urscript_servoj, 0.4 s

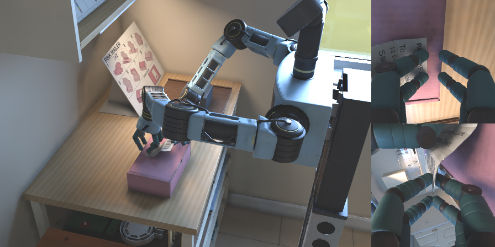R joints 97 35 -140 94 -146 -47 48, 432 -7 127, -10 97 -24, -15 -25 -96, 0, tips 19 -6 130, 19 5 131, -19 4 130, -19 -6 130. L joints 94 8 -111 71 -87 68 62, 547 10 93, 14 -1 -99, 99 -2 14, 12, tips 18 15 131, 19 -14 131, -19 -15 130, -19 15 131. Torso joints 764. Base. Camera 70 1157 1062, 23 -79 -58, -96 -29 1
servoj([1.6906, 0.6066, -2.4440, 1.6451, -2.5454, -0.8163, 0.8323]) # right
rq_move(255) # right
set_thumb([0.019, -0.006, 0.130]) # right
set_index([0.019, 0.005, 0.131]) # right
set_middle([-0.019, 0.004, 0.130]) # right
set_ring([-0.019, -0.006, 0.130]) # right
servoj([1.6410, 0.1482, -1.9371, 1.2444, -1.5133, 1.1856, 1.0827]) # left
rq_move(227) # left
set_thumb([0.018, 0.015, 0.131]) # left
set_index([0.019, -0.014, 0.131]) # left
set_middle([-0.019, -0.015, 0.130]) # left
set_ring([-0.019, 0.015, 0.131]) # left
set_torso([0.764])
set_base([0.000, 0.000, 0.0000])

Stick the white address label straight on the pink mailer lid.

servoj([1.6898, 0.6044, -2.4438, 1.6402, -2.5450, -0.8195, 0.8348]) # right
set_thumb([0.019, 0.013, 0.120]) # right
set_index([0.018, -0.026, 0.110]) # right
set_middle([-0.019, -0.023, 0.111]) # right
set_ring([-0.019, 0.021, 0.112]) # right
servoj([1.6259, 0.1413, -1.9426, 1.2275, -1.5191, 1.1742, 1.0764]) # left
rq_move(222) # left
set_index([0.019, -0.016, 0.131]) # left
set_middle([-0.019, -0.015, 0.131]) # left
set_base([0.000, 0.000, -0.0003])
